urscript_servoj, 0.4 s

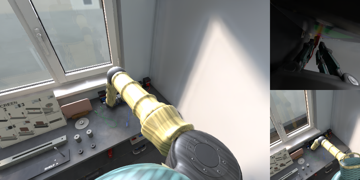R joints 87 16 5 65 -102 -88 66, 770 -625 43, -7 -100 -2, 1 -2 100, 18. Torso joints 748. Camera 111 -60 845, 54 -53 -66, -70 -72 0
servoj([1.5247, 0.2804, 0.0829, 1.1293, -1.7832, -1.5365, 1.1552])
rq_move(214)
set_torso([0.748])

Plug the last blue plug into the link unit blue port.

servoj([1.5681, 0.2621, 0.0774, 1.1812, -1.7669, -1.5553, 1.1687])
rq_move(200)
